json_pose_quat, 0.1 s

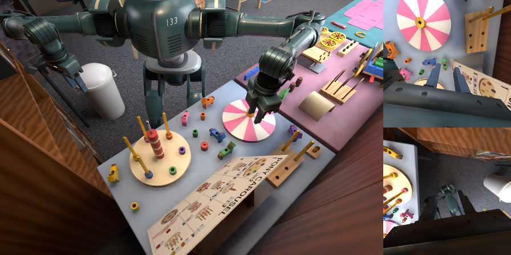R 321 -277 249, 0 0 -100, -42 -91 0, 49. L 407 360 233, 0 0 -100, 93 36 0, 32. Base. Camera 813 203 750, -55 -7 -83, -8 100 -3
{"right": {"position": [0.321, -0.277, 0.249], "rotation": [0.001, -0.977, 0.213, 0.000], "gripper": 0.049}, "left": {"position": [0.407, 0.360, 0.233], "rotation": [0.001, 0.564, 0.826, -0.001], "gripper": 0.032}, "base": [0.000, 0.000, 0.000]}

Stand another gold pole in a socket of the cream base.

{"right": {"position": [0.320, -0.277, 0.249]}, "left": {"position": [0.412, 0.420, 0.228], "rotation": [0.002, 0.549, 0.836, 0.003]}}
